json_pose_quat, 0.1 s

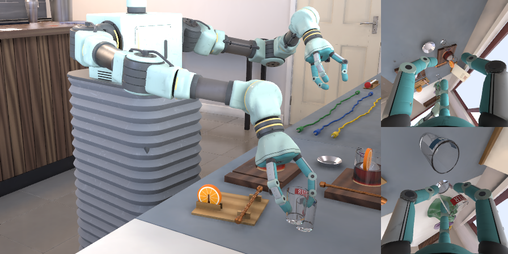R 775 -272 841, 53 -25 -81, 74 -33 58, 36, tips 0 -21 147, 25 14 147, -25 14 147. L 563 326 989, 58 -27 -77, 68 68 27, 60, tips 0 44 146, 21 -12 147, -38 -23 147. Base. Camera 1202 -1075 1249, -63 72 -27, 75 66 0
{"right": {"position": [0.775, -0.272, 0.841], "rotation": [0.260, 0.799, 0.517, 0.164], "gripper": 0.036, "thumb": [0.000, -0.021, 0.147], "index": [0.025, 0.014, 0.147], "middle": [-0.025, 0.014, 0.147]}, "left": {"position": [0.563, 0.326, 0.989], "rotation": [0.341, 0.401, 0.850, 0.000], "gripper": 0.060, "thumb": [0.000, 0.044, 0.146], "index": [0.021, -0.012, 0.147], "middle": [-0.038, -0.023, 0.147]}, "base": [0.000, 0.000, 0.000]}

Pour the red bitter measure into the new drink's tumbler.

{"right": {"position": [0.783, -0.280, 0.799], "rotation": [0.260, 0.811, 0.497, 0.167], "gripper": 0.021, "thumb": [0.000, -0.021, 0.146], "index": [0.015, 0.013, 0.144], "middle": [-0.015, 0.013, 0.144]}, "left": {"position": [0.562, 0.327, 0.989], "rotation": [0.342, 0.401, 0.850, 0.000], "thumb": [0.000, 0.045, 0.146], "index": [0.022, -0.012, 0.147]}}
